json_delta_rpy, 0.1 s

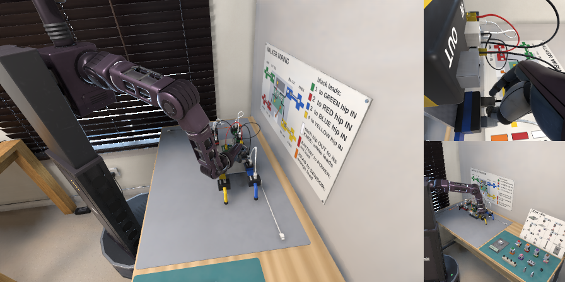R 294 -579 109, 60 -56 -57, 80 44 41, 7, tips 6 26 103, 13 54 105, 6 38 53, -9 36 47, -18 35 43. Base. Camera -259 -829 646, 64 49 -60, 56 -82 -8

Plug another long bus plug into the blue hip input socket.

{"arm": {"position": {"x": -2.4, "y": 4.5, "z": 3.4}, "rotation": {"roll": 0.2, "pitch": 0.3, "yaw": 0.2}, "grip": 0.10}}
